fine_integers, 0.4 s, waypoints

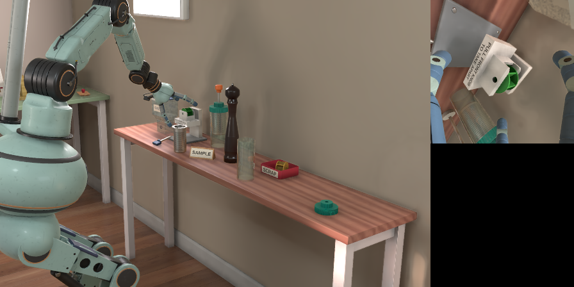R 612 328 138, 74 1 -68, 68 1 74, 142, tips 0 -80 147, 69 40 147, -69 40 147. Base. Camera -609 -1684 649, 55 79 -27, 82 -57 0
61196,32847,13826,17165,17486,7645,14210,0,-8032,14672,6926,3963,14690,-6939,3956,14694,0,0,0

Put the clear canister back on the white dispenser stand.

56430,41455,18512,18137,18515,6446,14210,0,-8062,14673,6933,3978,14681,-6977,3968,14681,-9,0,2
